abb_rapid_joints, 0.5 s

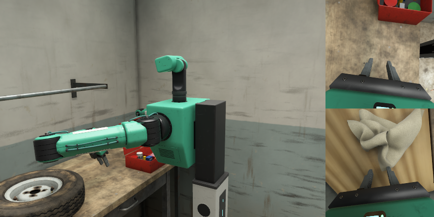R joints 77 46 -82 46 -95 83 -168, 725 -548 40, -1 0 -100, 21 98 0, 41. L joints 86 56 -97 124 -86 60 -31, 461 151 102, -3 -42 -91, -100 8 0, 41. Torso joints 685. Base. Camera -561 1123 656, 53 -83 -17, -84 -54 -2
T_ROB_R: MoveAbsJ [76.9,46.1,-82.1,45.9,-95.4,82.7,-168.5], vmax, fine, tool0;
T_ROB_R: g_MoveTo 41.2;
T_ROB_L: MoveAbsJ [85.8,56.4,-97.3,123.8,-85.8,60.1,-30.5], vmax, fine, tool0;
T_ROB_L: g_MoveTo 41.0;
Set_torso [684.5];
Set_base [0.0,0.0,0.0];

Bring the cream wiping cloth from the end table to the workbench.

T_ROB_R: MoveAbsJ [75.2,45.2,-82.1,44.3,-95.3,80.7,-169.2], vmax, fine, tool0;
Set_base [0.0,0.1,0.0];
